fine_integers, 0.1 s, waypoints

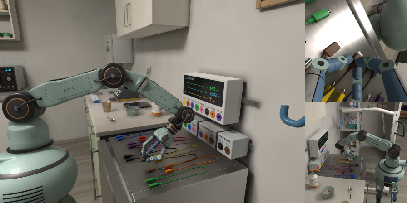R -211 -448 48, 1 73 -68, 87 33 37, 11, tips 0 -16 145, 7 4 142, -13 10 146. Base. Camera -911 -195 483, 90 -37 -24, -38 -93 0
-21055,-44792,4846,-12996,-22161,-9693,1093,0,-1602,14546,654,376,14230,-1341,1018,14575,0,0,0

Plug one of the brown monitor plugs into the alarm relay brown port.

-21048,-44773,4833,-13140,-22114,-9749,0,0,-1013,14261,775,420,14238,-971,235,14270,8,4,0
